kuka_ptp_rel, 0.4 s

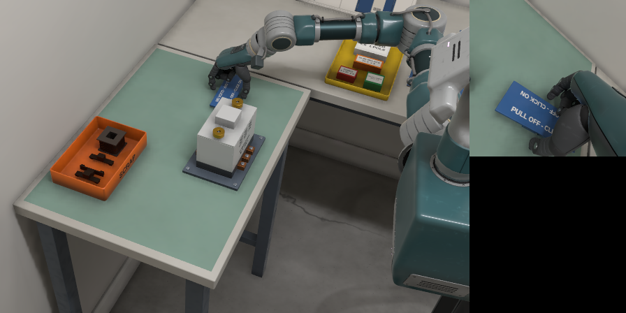R joints 117 89 -121 105 72 -53 30, 507 -436 15, 1 0 -100, 99 -12 1, 44, tips 15 6 124, 15 87 126, 6 44 74, -10 40 66, -22 39 60. Torso joints 528. Base. Camera 294 740 977, 11 -70 -71, -97 -22 7

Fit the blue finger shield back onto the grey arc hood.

PTP_REL {A1 -0.10, A2 0.21, A3 0.01, A4 -0.06, A5 0.06, A6 0.11, A7 -0.28}
GRIP(16.7)
SET_thumb({thumb_x 1.0, thumb_y 5.4, thumb_z 0.2})
SET_index({index_x -0.1, index_y -10.6, index_z 0.1})
